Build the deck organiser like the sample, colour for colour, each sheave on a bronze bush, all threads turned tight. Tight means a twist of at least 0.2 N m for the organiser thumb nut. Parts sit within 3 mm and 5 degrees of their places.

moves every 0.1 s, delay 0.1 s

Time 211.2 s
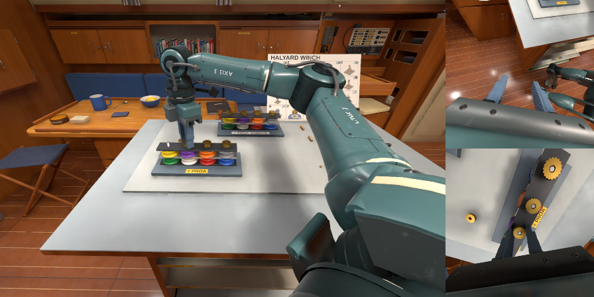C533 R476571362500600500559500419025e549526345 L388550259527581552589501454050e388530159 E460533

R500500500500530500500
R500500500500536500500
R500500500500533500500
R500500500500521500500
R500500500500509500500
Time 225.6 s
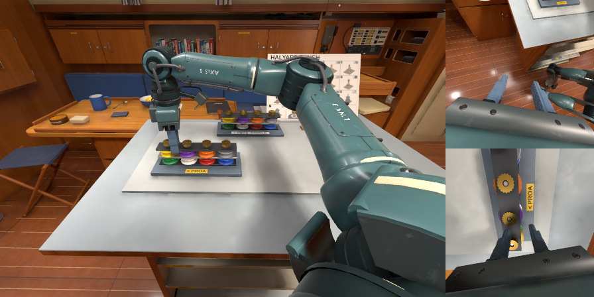C533 R469571356501600501517500401038e542524344 L388550259527581552589501454050e388530159 E460533

R482499490
R478499496
R479499501
R484499508
R489499515
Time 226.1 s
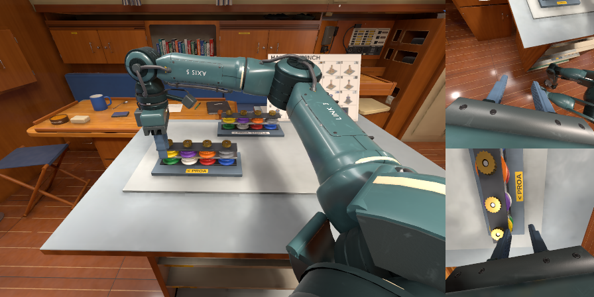C533 R461571352501600499518499402037e534523344 L388550259527581552589501454050e388530160 E460533

R496499520
R503499520
R511499516
R518499512
R514499508
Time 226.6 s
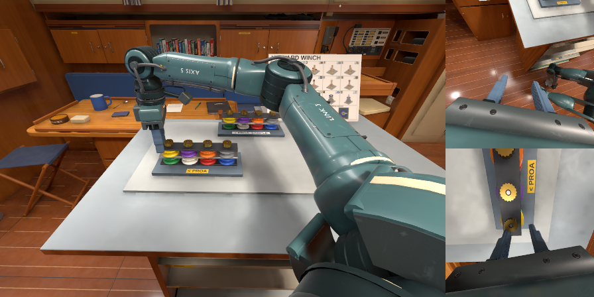C533 R461571360500600500518500402038e535524344 L388550259527581552589500454050e389530159 E460533

R504499507
hold
hold
hold
hold
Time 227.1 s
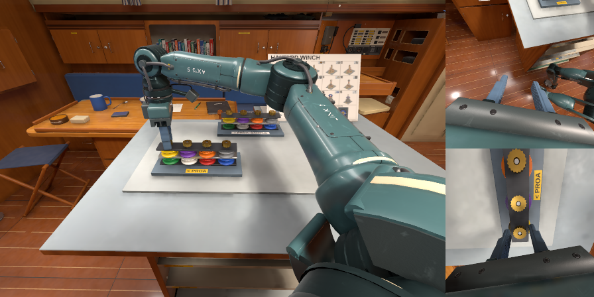C533 R463571362500600500518500402038e535524344 L388550259527581552589501454050e388530159 E460533

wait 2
R500500500500479500500
R500500500500457500500e499499500
R500500501500449500500
R499499500500448500500
R500500500500448500500
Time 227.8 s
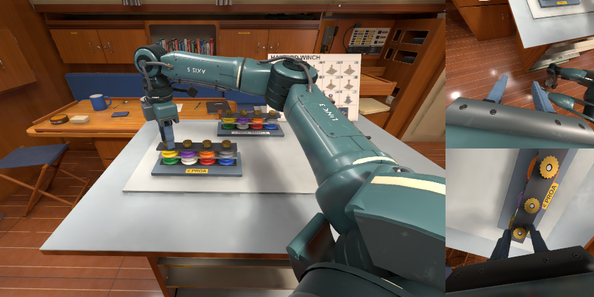C533 R462571363500600500570500428038e535524344 L388550259527581552589501454050e388530159 E460533

R500500500500449500500
R500500500500449500500
R500500500500449500500
R500500500500449500500
R500500500501448500500
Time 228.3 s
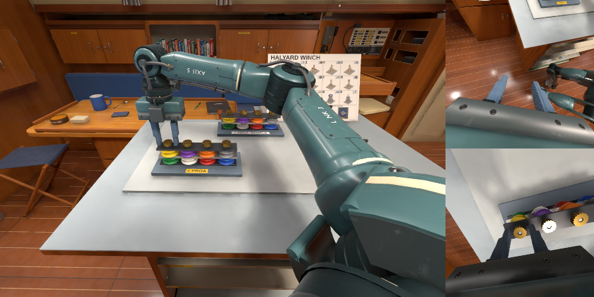C533 R462571362500600500600500507038e535526345 L388550259527581552589501454050e388530159 E460533

R500500500501448500500
R500500500500448500500
R500500500500448500500e500499500
R500500500500449500500
R500500500500448500500
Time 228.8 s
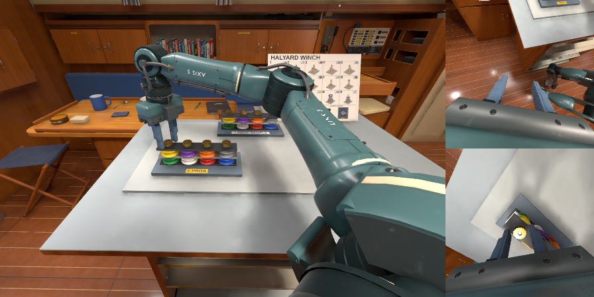C533 R462571362500600500543500590038e535527345 L388550259527581552589501454050e388530159 E460533

R500501500500448499500
R500500500500448500500
R500500500500448500500
R501500501500449500500
R500500500500449500500
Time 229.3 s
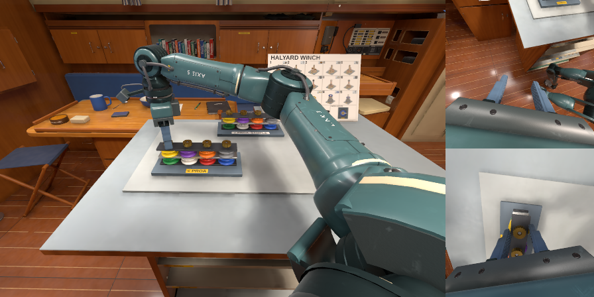C533 R462571363501600500450500587038e534529345 L388550259527581552589501454050e388530159 E460533

R500500500500449500500
R500500500500448500500
R500500500500448500500e499499500
R500500500500448500500
R500500500500449500500
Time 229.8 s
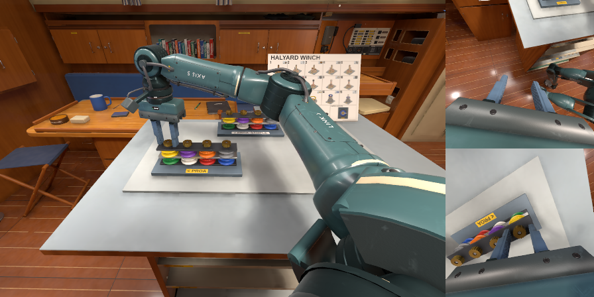C533 R462571363500600500402500518038e534530345 L388550259527581552589501454050e388530159 E460533

R500500500500449500500
R500500500500449500500
R500500500501456500462
R500500500500493500500
R500500500500532500500
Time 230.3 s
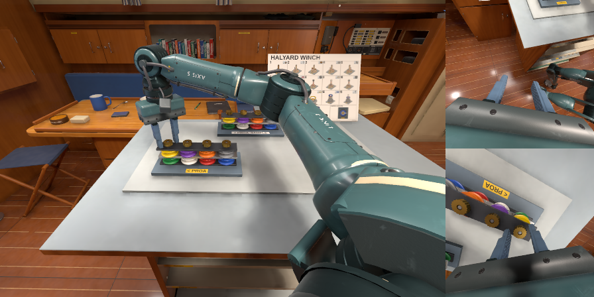C533 R462571363500600500427500432030e534531345 L388550259527581552589501454050e388530159 E460533

R500500500500551500500e501494499
R500500501500556500500
R500500501500556500500
R500500501500555500500
R500500500500555500500
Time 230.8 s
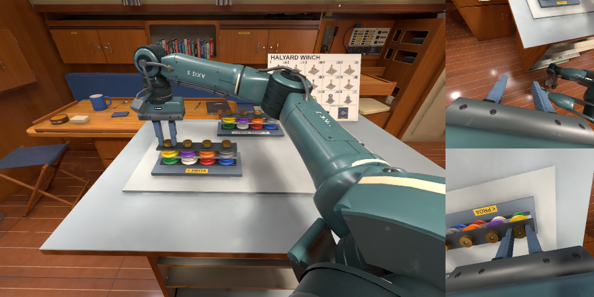C533 R462571363500600500400500509025e534529345 L388550259527581552589501454050e388530160 E460533

R500500500500555500500
R500500500500556500500
R500500501500555500500
R500500501500555500500
R500500501500556500500
